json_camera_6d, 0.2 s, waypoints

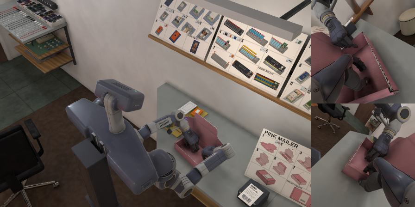R 299 339 1831, 4 71 70, -60 -55 58, 0, tips 16 37 123, 16 59 123, 7 46 60, -10 44 55, -23 42 51. L 217 278 1935, 10 71 70, -68 -46 57, 25, tips 15 -30 123, 23 -68 125, 6 -71 125, -10 -41 64, -21 -40 58. Base. Camera 1545, -5 -73 -68
{"right": {"position": [0.299, 0.339, 1.831], "rotation": [-0.797, 0.448, -0.405, -0.603, -0.545, 0.583], "gripper": 0.000, "thumb": [0.016, 0.037, 0.123], "index": [0.016, 0.059, 0.123], "middle": [0.007, 0.046, 0.060], "ring": [-0.010, 0.044, 0.055], "little": [-0.023, 0.042, 0.051]}, "left": {"position": [0.217, 0.278, 1.935], "rotation": [-0.730, 0.529, -0.433, -0.676, -0.465, 0.572], "gripper": 0.025, "thumb": [0.015, -0.030, 0.123], "index": [0.023, -0.068, 0.125], "middle": [0.006, -0.071, 0.125], "ring": [-0.010, -0.041, 0.064], "little": [-0.021, -0.040, 0.058]}, "base": [0.000, 0.000, 0.000]}

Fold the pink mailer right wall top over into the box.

{"right": {"position": [0.299, 0.354, 1.843], "rotation": [-0.798, 0.435, -0.418, -0.601, -0.523, 0.604], "gripper": 0.000, "thumb": [0.021, 0.074, 0.102], "index": [0.024, 0.025, 0.103], "middle": [0.007, 0.046, 0.063], "ring": [-0.010, 0.044, 0.055], "little": [-0.022, 0.042, 0.051]}, "left": {"position": [0.214, 0.290, 1.945], "rotation": [-0.733, 0.518, -0.441, -0.675, -0.476, 0.563], "gripper": 0.031, "thumb": [0.016, -0.024, 0.125], "index": [0.024, -0.070, 0.125], "middle": [0.006, -0.071, 0.125], "ring": [-0.010, -0.040, 0.064], "little": [-0.021, -0.040, 0.058]}, "base": [0.000, 0.000, 0.001]}
